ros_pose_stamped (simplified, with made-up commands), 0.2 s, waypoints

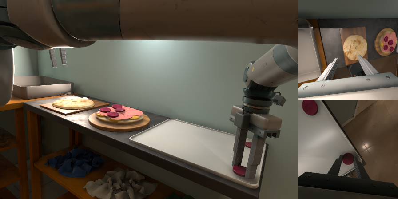R 360 -667 22, -1 0 -100, -84 -54 0, 45. L 684 291 225, -6 -26 -96, -21 -94 27, 80. Base. Camera -198 -564 307, 92 32 -22, 34 -94 8
right_pose: {position: {x: 0.3603, y: -0.6668, z: 0.0219}, orientation: {x: 0.878, y: -0.479, z: -0.004, w: 0.000}}
right_gripper: {position: 0.0446}
left_pose: {position: {x: 0.6842, y: 0.2906, z: 0.2247}, orientation: {x: 0.985, y: -0.108, z: -0.014, w: 0.135}}
left_gripper: {position: 0.0800}
base: {forward: 0.0000, left: 0.0000, turn_left: 0.000}

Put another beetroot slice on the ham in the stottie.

right_pose: {position: {x: 0.3605, y: -0.6669, z: 0.0425}, orientation: {x: 0.878, y: -0.479, z: -0.003, w: 0.000}}
right_gripper: {position: 0.0437}
left_pose: {position: {x: 0.6840, y: 0.2907, z: 0.2249}, orientation: {x: 0.985, y: -0.108, z: -0.014, w: 0.136}}
base: {forward: 0.0000, left: 0.0001, turn_left: 0.000}
